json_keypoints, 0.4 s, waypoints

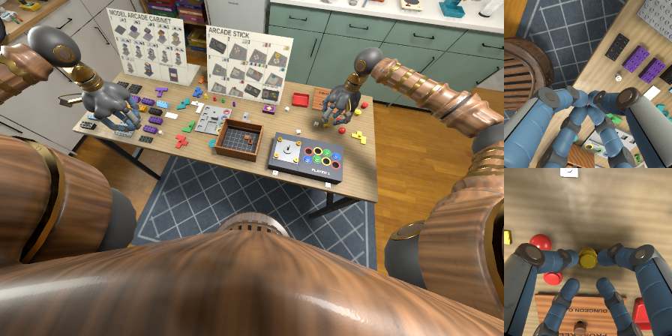R 689 -317 865, -1 1 -100, 77 64 0, 41, tips 0 -31 179, 31 0 179, 0 30 178, -31 0 178. L 454 519 988, 0 0 -100, 35 94 0, 5, tips 0 12 178, 13 0 177, 0 -12 178, -11 0 178. Base. Camera 85 16 1521, 41 4 -91, 11 -99 1
{"right": {"points": [689.8, -317.6, 984.8, 665.6, -336.6, 864.8, 712.8, -297.4, 864.7], "thumb": [0.0, -30.7, 179.0], "index": [30.5, 0.0, 178.7], "middle": [0.4, 30.2, 178.5], "ring": [-31.1, 0.3, 178.5]}, "left": {"points": [454.2, 519.0, 1108.4, 458.6, 530.2, 988.3, 450.0, 507.1, 988.4], "thumb": [0.0, 12.4, 178.4], "index": [12.6, 0.1, 177.3], "middle": [0.4, -11.8, 177.9], "ring": [-11.2, 0.2, 177.8]}, "base": [0.0, 0.0, 0.000]}

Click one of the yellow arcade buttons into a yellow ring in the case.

{"right": {"points": [689.3, -316.8, 947.9, 666.4, -336.8, 827.8, 713.6, -297.6, 827.9], "thumb": [0.0, -30.9, 179.0], "index": [30.7, -0.1, 178.7], "middle": [0.4, 30.3, 178.4], "ring": [-31.2, 0.3, 178.4]}, "left": {"points": [454.2, 519.0, 1108.4, 457.9, 527.9, 988.4, 450.9, 509.1, 988.4], "thumb": [0.0, 10.2, 176.9], "index": [10.3, 0.1, 176.9], "middle": [0.5, -8.9, 176.5], "ring": [-8.3, 0.3, 176.3]}, "base": [0.1, 0.0, 0.000]}
